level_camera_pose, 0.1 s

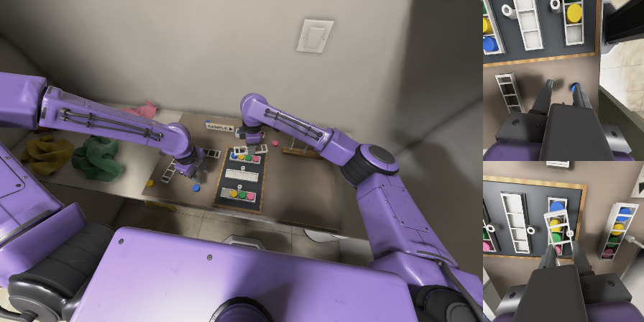R 39 542 389, 1 100 0, -9 0 100, 35. L -150 547 263, 14 99 -6, -44 1 -90, 42. Base. Head 9 59. Camera 629, 0 86 52, 100 0 0
R510636347501600500491500600035 L463637316514599494456501410042 B500500500 E500500

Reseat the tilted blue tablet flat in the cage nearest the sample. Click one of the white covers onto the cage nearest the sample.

R506637349500600500513500599029 L457639310516598491451500413042
